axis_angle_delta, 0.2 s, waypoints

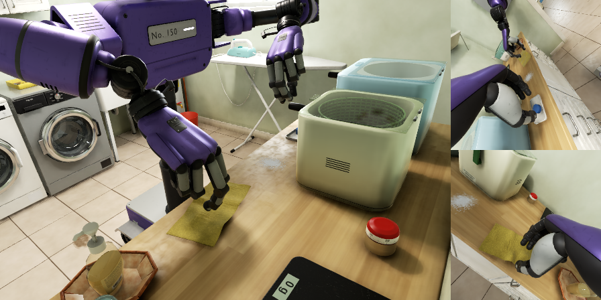R 666 -455 50, -3 -1 -100, 99 10 -3, 55, tips 26 41 218, 41 122 219, 11 122 219, -17 70 116, -38 68 104. L 614 125 148, 32 0 -95, -14 99 -5, 56, tips 26 -41 218, 41 -122 220, 11 -123 219, -17 -70 116, -37 -68 105. Camera 1149 -890 515, -58 67 -47, 78 62 -7

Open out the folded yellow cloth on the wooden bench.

right position: -0.2 2.1 -0.8; rotation: 0.06 0.02 1.00 5.0; gripper: 5.5; thumb: 0.0 0.0 0.0; index: 0.0 0.0 0.0; middle: 0.0 0.0 0.0; ring: 0.0 0.0 0.0; little: 0.0 0.1 -0.1
left position: 0.1 0.0 -0.1; gripper: 5.5; thumb: 0.0 0.0 0.0; index: 0.0 0.0 0.0; middle: 0.0 0.0 0.0; ring: 0.0 0.0 0.0; little: 0.0 0.0 0.0
